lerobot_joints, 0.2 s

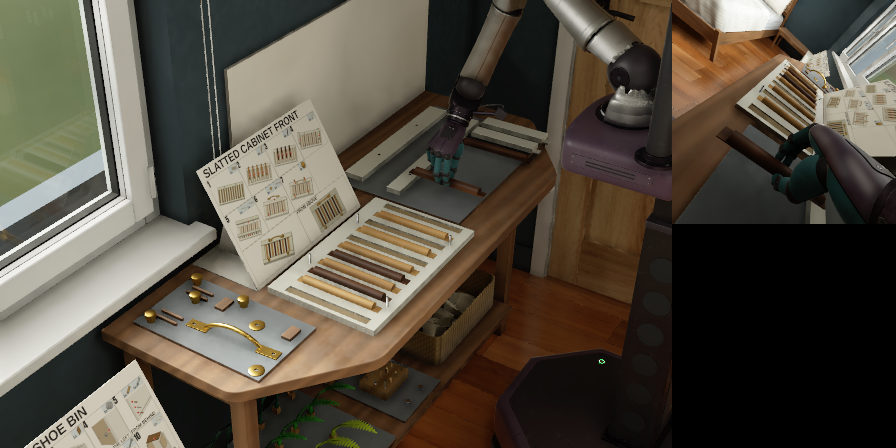R joints 16 64 6 97 -126 -42 30, 472 40 70, 1 3 -100, 1 100 3, 16, tips 15 31 124, 24 62 125, 7 62 125, -10 41 57, -22 41 51. Torso joints 797. Base. Camera -543 1997 1382, 48 -69 -55, -83 -56 -1
{"j1.pos": 15.6, "j2.pos": 64.3, "j3.pos": 6.0, "j4.pos": 96.6, "j5.pos": -126.3, "j6.pos": -41.7, "j7.pos": 30.0, "grip.pos": 17, "thumb_x.pos": 15.1, "thumb_y.pos": 31.1, "thumb_z.pos": 124.1, "index_x.pos": 23.6, "index_y.pos": 62.2, "index_z.pos": 125.3, "middle_x.pos": 6.5, "middle_y.pos": 61.7, "middle_z.pos": 125.3, "ring_x.pos": -9.8, "ring_y.pos": 41.3, "ring_z.pos": 56.9, "little_x.pos": -21.6, "little_y.pos": 41.5, "little_z.pos": 51.4, "t1.pos": 796.7, "forward.pos": 0.0, "left.pos": 0.0, "turn_left.pos": 0.0}

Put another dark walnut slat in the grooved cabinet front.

{"j1.pos": 10.2, "j2.pos": 64.2, "j3.pos": 10.3, "j4.pos": 98.7, "j5.pos": -121.8, "j6.pos": -35.5, "j7.pos": 31.6, "grip.pos": 1, "thumb_x.pos": 15.9, "thumb_y.pos": 39.4, "thumb_z.pos": 121.7, "index_x.pos": 23.5, "index_y.pos": 58.7, "index_z.pos": 124.4, "middle_x.pos": 6.1, "middle_y.pos": 57.0, "middle_z.pos": 124.2, "ring_x.pos": -9.9, "ring_y.pos": 41.4, "ring_z.pos": 56.8, "little_x.pos": -21.3, "little_y.pos": 41.4, "little_z.pos": 51.3, "t1.pos": 796.5, "forward.pos": 0.0, "left.pos": 0.0, "turn_left.pos": 0.0}
